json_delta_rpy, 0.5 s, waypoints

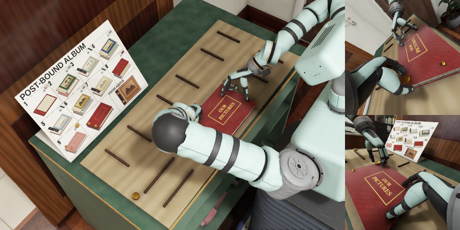R 413 -83 48, -19 54 -82, 94 34 1, 53, tips 13 -8 104, 13 78 106, 6 36 62. L 456 93 53, 0 -2 -100, -32 95 -2, 37, tips 13 -15 105, 20 -64 106, 6 -64 106. Base. Camera -5 711 1226, 38 -42 -82, -80 -60 -6

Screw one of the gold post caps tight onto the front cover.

{"right": {"position": {"x": -0.4, "y": -1.0, "z": -3.4}, "rotation": {"roll": -0.4, "pitch": 0.7, "yaw": -0.1}, "grip": 0.62, "thumb": {"thumb_x": -0.1, "thumb_y": -0.1, "thumb_z": 0.1}, "index": {"index_x": -2.0, "index_y": -5.0, "index_z": 1.0}, "middle": {"middle_x": 0.0, "middle_y": 0.0, "middle_z": -0.1}}, "left": {"position": {"x": 0.1, "y": -1.3, "z": -1.4}, "rotation": {"roll": 0.0, "pitch": -0.6, "yaw": 57.3}, "thumb": {"thumb_x": 0.4, "thumb_y": 1.0, "thumb_z": 0.0}, "index": {"index_x": 0.0, "index_y": -0.1, "index_z": 0.0}, "middle": {"middle_x": 0.0, "middle_y": -0.1, "middle_z": 0.0}}, "base": {"forward": 0.1, "left": 0.0, "turn_left": 0.0}}
